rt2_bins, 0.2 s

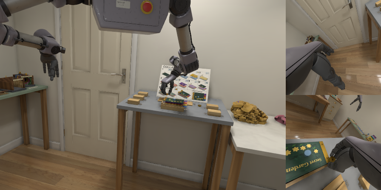R 429 -389 94, 0 0 -100, -17 98 0, 19, tips 15 30 125, 22 63 125, 5 63 125, -12 43 56, -28 40 51. L 291 342 216, 0 0 -100, -100 0 0, 96, tips 15 12 123, 26 -105 124, 5 -106 125, -16 -106 122, -40 -102 103. Base. Camera -815 146 400, 93 -26 -24, -26 -96 7

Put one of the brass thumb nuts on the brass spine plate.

0 125 130 127 128 128 128 247 128 128 128 128 128 128 128 128 128 128 128 128 128 128 128 128 128 128 128 128 128 0 128 128 128 128 128 128 128 128 128 128 128 128 128 128 128 128 128 128
